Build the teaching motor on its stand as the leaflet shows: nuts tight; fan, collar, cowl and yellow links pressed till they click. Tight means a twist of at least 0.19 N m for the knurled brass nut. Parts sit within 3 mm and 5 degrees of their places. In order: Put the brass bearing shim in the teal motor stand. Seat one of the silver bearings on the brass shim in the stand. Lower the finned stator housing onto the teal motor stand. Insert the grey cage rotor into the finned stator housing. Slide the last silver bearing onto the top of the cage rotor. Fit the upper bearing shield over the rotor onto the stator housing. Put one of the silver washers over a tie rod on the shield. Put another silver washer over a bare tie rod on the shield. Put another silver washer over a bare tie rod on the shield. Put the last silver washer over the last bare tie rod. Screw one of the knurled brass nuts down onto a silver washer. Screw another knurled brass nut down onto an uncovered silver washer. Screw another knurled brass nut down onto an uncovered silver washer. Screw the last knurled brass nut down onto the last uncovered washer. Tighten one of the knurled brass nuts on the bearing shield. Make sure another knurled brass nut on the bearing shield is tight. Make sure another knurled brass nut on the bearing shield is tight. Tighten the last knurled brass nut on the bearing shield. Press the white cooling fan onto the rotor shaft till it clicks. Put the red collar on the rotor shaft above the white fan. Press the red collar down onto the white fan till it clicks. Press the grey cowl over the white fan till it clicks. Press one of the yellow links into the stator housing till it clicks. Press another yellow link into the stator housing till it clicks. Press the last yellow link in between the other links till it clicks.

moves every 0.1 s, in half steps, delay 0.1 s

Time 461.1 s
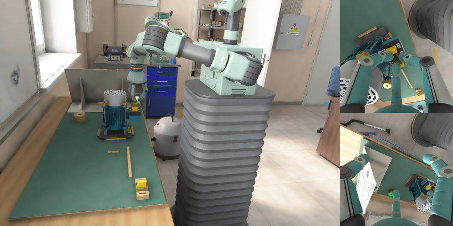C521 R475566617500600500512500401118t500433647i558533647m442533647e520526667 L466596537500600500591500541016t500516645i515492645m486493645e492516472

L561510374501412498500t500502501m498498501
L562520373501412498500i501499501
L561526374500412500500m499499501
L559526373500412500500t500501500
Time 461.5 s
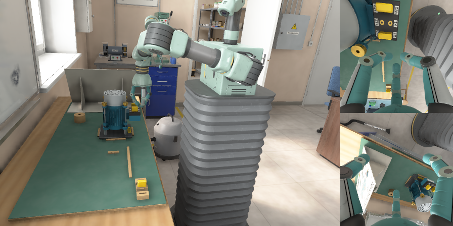C521 R475566617500600500513500401118t500433647i558533647m442533647e520527667 L475597516500600500559500580020t500518646i516491646m484491646e497516450

L554526370500410500500
L548526368500410500500
L540526365500412500500
L534526364498412499500
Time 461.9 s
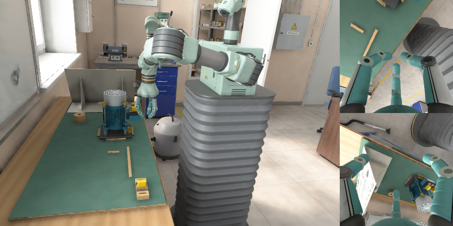C521 R475566617500600500512500401118t500433647i558533647m442533647e520527667 L483601497500600500517500598021t500519646i516491647m484490647e504518433

L525526363498412499500
L518526363498412499500
L511526362500412500500
L505526361500412500500
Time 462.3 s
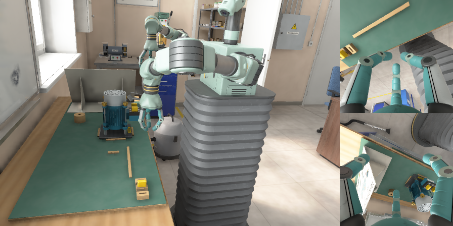C521 R475566617500600500513500401118t500433647i558533647m442533647e520527667 L487607471500600500460500592021t500519646i516491647m484490647e521525410

L497526361500412500500
L491526359500414500500
L489526360500414500500
L487526361500414500500
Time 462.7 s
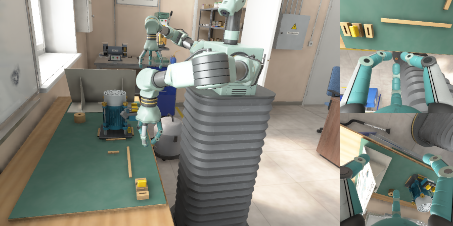C521 R475566617500600500512500401118t500433647i558533647m442533647e520527667 L487611450500600501424500565021t500519646i516491647m484490647e532530401

L489530370498412499500
L490530382497412501500
L492534408497412501500
L494532433499418502500e514520493
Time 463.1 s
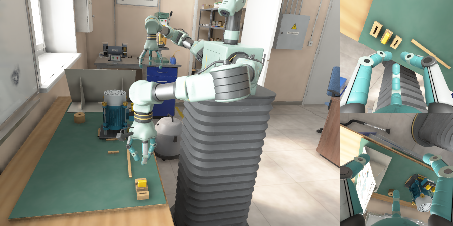C521 R475566617500600500512500401118t500433647i558533647m442533647e520527667 L484617425501600501401501512021t500519646i516491647m484490647e544536395

L499522463499442502500
L501510484
hold
hold
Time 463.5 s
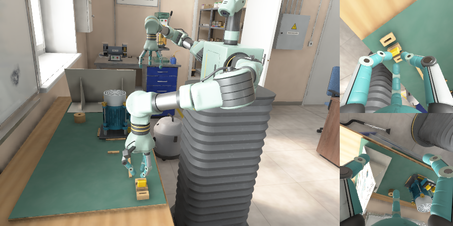C521 R475566617500600500512500401118t500433647i558533647m442533647e520527667 L483621419500600500402500480021t500519646i516491647m484490647e545538394

hold
L502498501500500500500
L502500501
L503518502
L504540505500502500500
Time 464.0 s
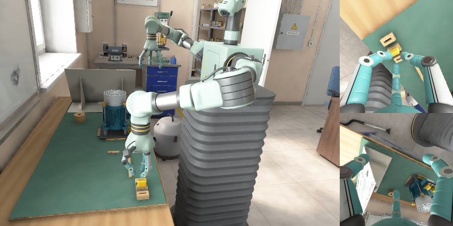C521 R475566617500600500513500401118t500433647i558533647m442533647e520527667 L483621419500600500402500479021t500519646i516491647m484490647e545538394

L504554505
L502552504
L502534501
L503516499
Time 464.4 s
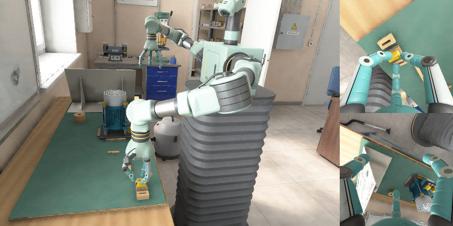C521 R475566617500600500513500401118t500433647i558533647m442533647e520527667 L483630420500600500402500480021t500519646i516491647m484490647e543542395

hold
Lt500496500i496502500m504502500
Lm504503500
Lt500495500i495503500m504503500
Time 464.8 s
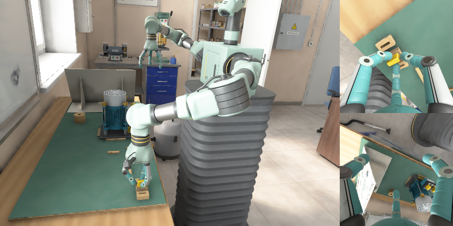C521 R475566617500600500513500401118t500433647i558533647m442533647e520527667 L483631419500600500402500480018t500517646i515492647m485491647e543543395

Li498501500
Lt500497498i495503497m505503497
Lt500494496i491505494m509505494
Lt500492495i488507492m512507492
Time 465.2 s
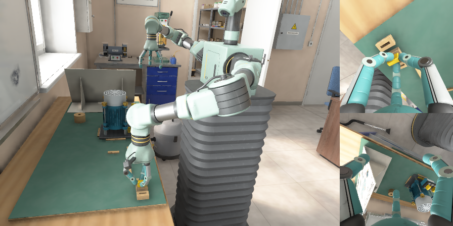C521 R475566617500600500512500401118t500433647i558533647m442533647e520527667 L483631419500600500402500480013t500514647i512493647m487493647e543543395

Li489506494m511506494
Lt500493497
hold
hold
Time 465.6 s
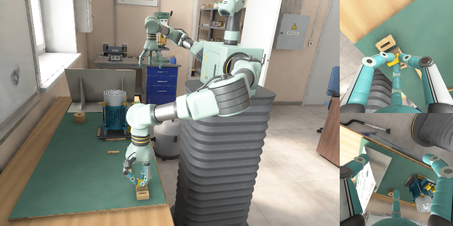C521 R475566617500600500513500401118t500433647i558533647m442533647e520527667 L483631419500600500402500480010t500513645i512494646m488494646e543543395

hold
hold
L502498501
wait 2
L502476501
L501456506500504500500
L497434527500522500500
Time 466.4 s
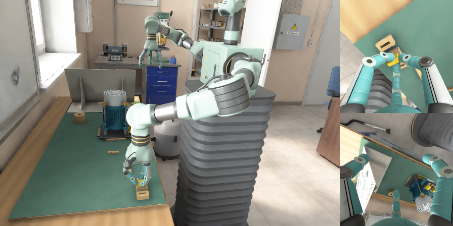C521 R475566617500600500513500401118t500433647i558533647m442533647e520527667 L483631420500600500402500480010t500513645i512494646m488494646e543543395

L494430556500546500500
L487432588500568500500
L484440610500578500500
L481446622500582500500
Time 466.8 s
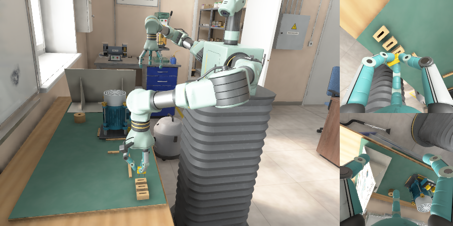C521 R475566617500600500513500401118t500433647i558533647m442533647e520527667 L482620427500600500400500501010t500513645i512494646m488494646e541537396

L481450625500582500500
L481452625500582500500e416460559
L481454625500582500500
L481454625501582498500
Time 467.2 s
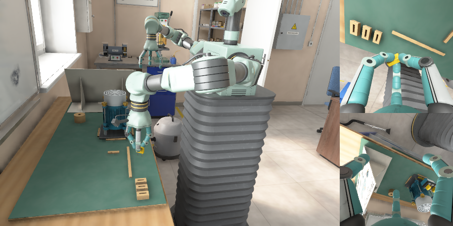C521 R475566617500600500513500401118t500433647i558533647m442533647e520527667 L478611448500600500412500548010t500513645i512494646m488494646e529531403

L481454625501582498500
L483454626500582500500
L481454625500582500500i489504494m511504494
L482454623500582500500
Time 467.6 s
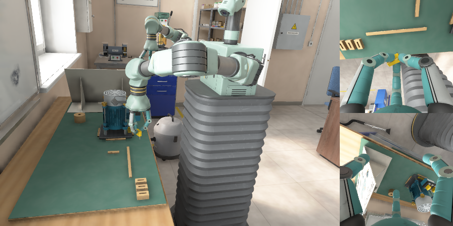C521 R475566617500600500513500401118t500433647i558533647m442533647e520527667 L474603472500600499450501587010t500513645i512494646m488494646e512522420

L482452623503580499500
L482452623503582499500
L482454623502582501500
L482454623500582500500
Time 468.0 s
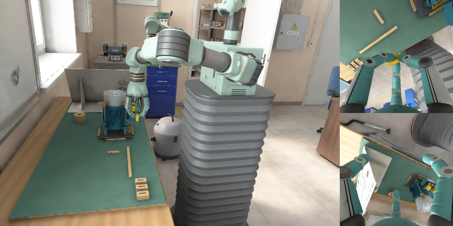C521 R475566617500600500513500401118t500433647i558533647m442533647e520527667 L471596491501600500490500600010t500513645i511494646m488493646e505518432

L482454623500582500500
L481456625500582500500
L481460625502582501500
L483478621502582501500
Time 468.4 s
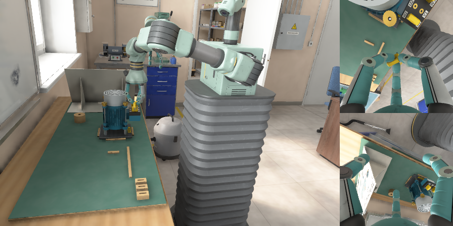C521 R475566617500600500513500401118t500433647i558533647m442533647e520527667 L468589512500600499538501592010t500513645i511493646m488493646e497512451

L484498613502582501500
L488526589502582501500
L492546562500582500500
L496558534500582500500
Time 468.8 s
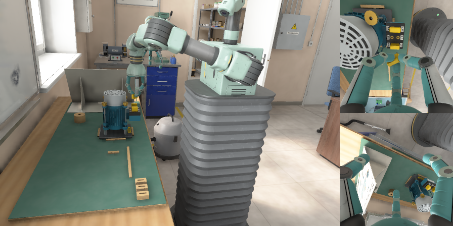C521 R475566617500600500513500401118t500433647i558533647m442533647e520526667 L464588532500600500577500564010t500513645i511493646m488493646e493512470

L499554516502578501500
L502536504502556501500
L503516499502530501500
hold
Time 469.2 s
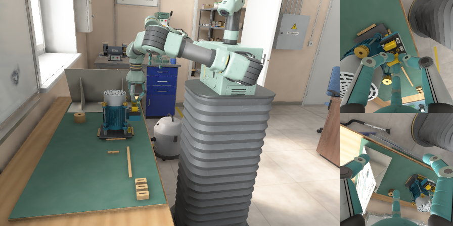C521 R475566617500600500513500401118t500433647i558533647m442533647e520526667 L463597537500600500598500522010t500513645i511493646m488493646e491518475

hold
hold
L504506498
L506512494
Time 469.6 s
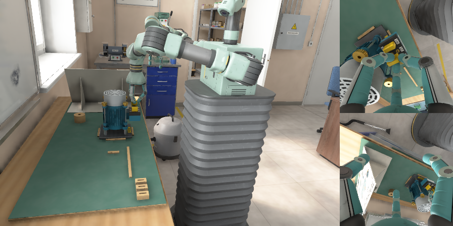C521 R475566617500600500513500401118t500433647i558533647m442533647e520526667 L464598537500600500598500520010t500513645i511493646m488493646e491519475

L506514494
hold
hold
L504496498500502500500
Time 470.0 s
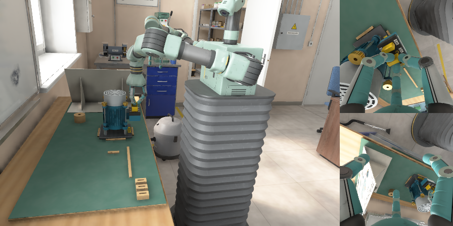C521 R475566617500600500512500401118t500433647i558533647m442533647e520526667 L464600536500600500598500520010t500513645i511493646m488493646e491520474

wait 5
L502498497
hold
hold
L504500498
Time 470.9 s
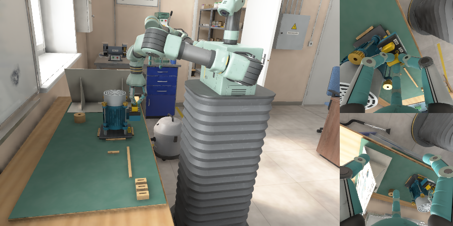C521 R475566617500600500513500401118t500433647i558533647m442533647e520526667 L464600536500600500598500519010t500513645i511493646m488493646e491520474

L504504498
L502506497
L502508497
L502506497
hold
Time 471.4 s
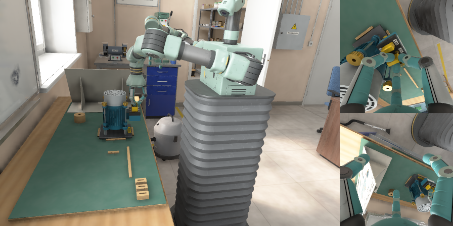C521 R475566617500600500513500401118t500433647i558533647m442533647e520526667 L464601536500600500598500519010t500513645i511494646m488493646e491521474

L504502498
hold
L504500498500498500500
L504498498500500500500
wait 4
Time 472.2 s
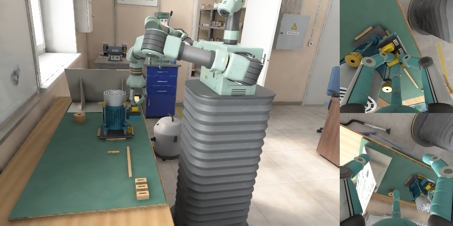C521 R475566617500600500513500401118t500433647i558533647m442533647e520526667 L464601536500600500598500519010t500513645i512493646m489493645e491521474

hold
Lt500495498i492503497m507503497
L502498497500498500500t500499499i498501499m502501499
Lt500501500i501500500m499500500
Lt500502500i502499500m498499500
hold
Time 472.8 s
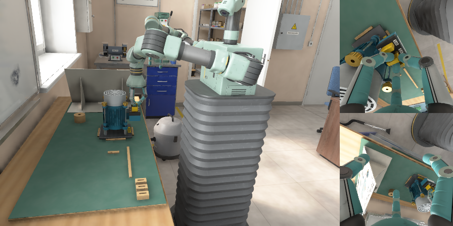C521 R475566617500600500513500401118t500433647i558533647m442533647e520526667 L464601536500600500598500520012t500514646i513493646m488493645e491521474

Lt500501500
L503494499
L503484499m498499501
L501476498i501498500m497499501
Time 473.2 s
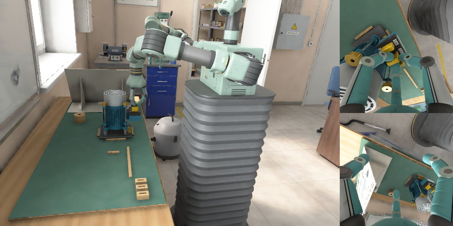C521 R475566617500600500513500401118t500433647i558533647m442533647e520526667 L464601536500600500598500520015t500516646i514493646m487493645e491521474

L495474497i500499500m499499500
L491480496t500501500
L492488497t500502500i501499500m499499500
Lt500502501
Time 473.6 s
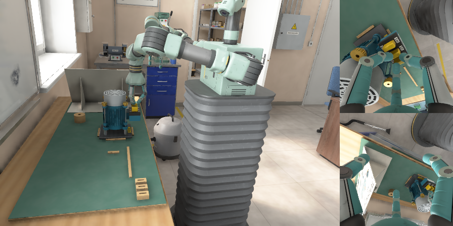C521 R475566617500600500513500401118t500433647i558533647m442533647e520526667 L463598536500600500598500520017t500516646i514492646m486491646e491519474

Li501499501m499500501
Lt500497501i497502501m502502501
Lt500496500
Lt500495500i496503500m504502500
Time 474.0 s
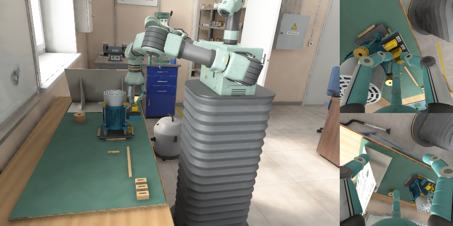C521 R475566617500600500513500401118t500433647i558533647m442533647e520526667 L462598536500600500598500520018t500517647i515491647m485491647e491519474

Lt500495500i495503500m505503500
Lt500496500m505503500
Lt500495497i492504496m507504496
Lt500499500i498501500m501501500
